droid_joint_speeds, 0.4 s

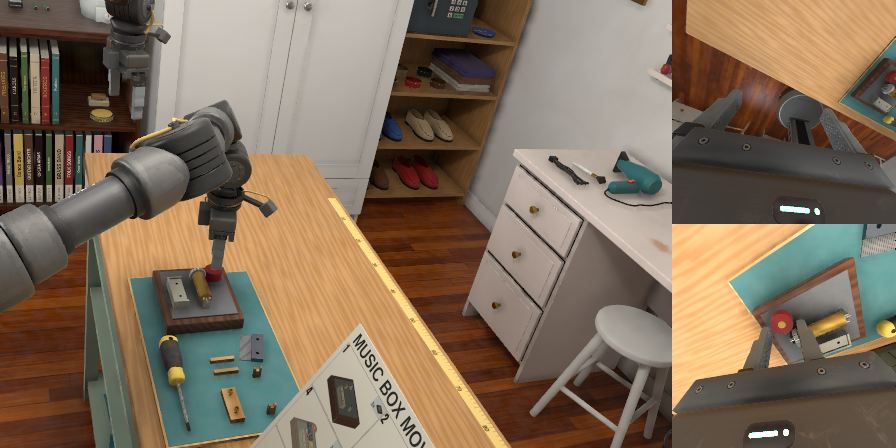R joints 107 -7 -118 61 -71 29 8, 605 -19 94, 0 0 -100, -49 -87 0, 36. L joints 139 28 -134 89 -74 42 140, 546 320 278, 0 0 -100, 0 -100 0, 110. Torso joints 699. Base. Camera -24 -1012 910, 59 63 -51, 79 -58 20

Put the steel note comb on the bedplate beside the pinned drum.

[0.06, 0.40, 0.04, 0.43, 0.02, -0.15, 1.25, 0.68, 0.00, 0.00, 0.00, 0.00, 0.00, 0.00, 0.00, 0.00, -0.002, 0.000, 0.000, 0.000]
